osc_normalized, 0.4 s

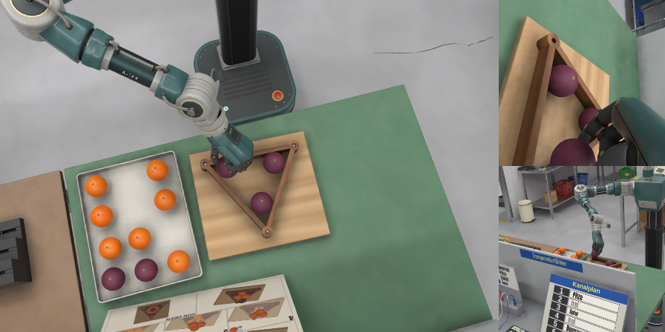R 549 -172 102, 26 -32 -91, 54 83 -14, 29, tips 15 15 125, 15 75 125, 7 45 63, -10 42 56, -22 42 51. Base. Camera 812 -194 1100, -24 6 -97, 25 97 0

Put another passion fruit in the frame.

[0.002, 0.003, -0.006, 0.000, 0.000, 0.000, 0.71, 0.000, 0.000, 0.000, 0.000, 0.000, 0.000, 0.000, 0.000, 0.000, 0.000, 0.000, 0.000, 0.000, 0.000, 0.000, 0.000, 0.000, 0.000]
